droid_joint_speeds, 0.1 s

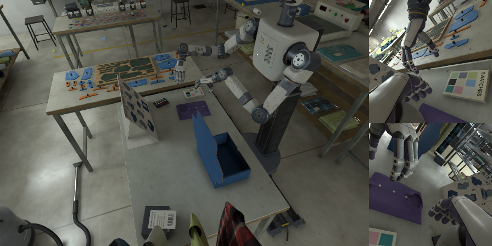R joints 16 40 1 89 84 -83 -64, 520 -330 914, 10 19 -98, 41 89 21, 78, tips 15 0 124, 21 93 126, 4 93 125, -13 94 121, -27 95 107. L joints 23 -1 -60 106 5 -70 18, 412 -185 914, 15 -15 -98, -65 73 -21, 78, tips 15 0 124, 21 -93 125, 4 -93 125, -12 -94 122, -28 -95 107. Torso joints 761. Base. Camera 879 930 1799, -19 -68 -71, -95 31 -4

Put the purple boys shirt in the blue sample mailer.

[0.44, -0.29, -0.39, -0.32, -0.27, 0.13, 0.07, 0.10, 0.000, -0.020, 0.000, 0.000, 0.030, 0.000, 0.000, 0.020, 0.000, 0.000, 0.030, 0.000, 0.000, 0.020, -0.010, -0.06, 0.03, -0.03, -0.14, -0.04, 0.19, 0.00, 0.10, 0.000, 0.020, 0.000, 0.000, -0.030, 0.000, 0.000, -0.030, 0.000, 0.000, -0.020, 0.000, 0.000, -0.020, -0.010, 0.000, 0.000, 0.004, 0.00]
